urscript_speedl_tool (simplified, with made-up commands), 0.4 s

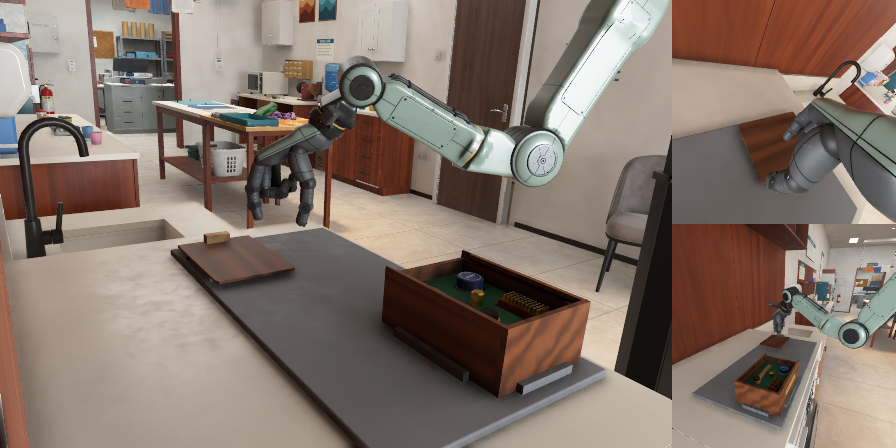R -88 246 886, -2 100 -9, -94 1 35, 42, tips 19 14 149, 20 98 150, 7 52 89, -13 48 79. Base. Camera 371, 1 28 96, 100 -4 0

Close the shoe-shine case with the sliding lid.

speedl(in_tool([-0.055, 0.127, 0.017, 0.03, -0.21, -0.68]), a=5)
rq_move(162)
set_thumb([0.000, 0.000, 0.000])
set_index([0.000, 0.000, 0.000])
set_middle([0.000, 0.000, 0.000])
set_ring([0.000, 0.000, 0.000])
set_base([0.000, 0.000, 0.000])
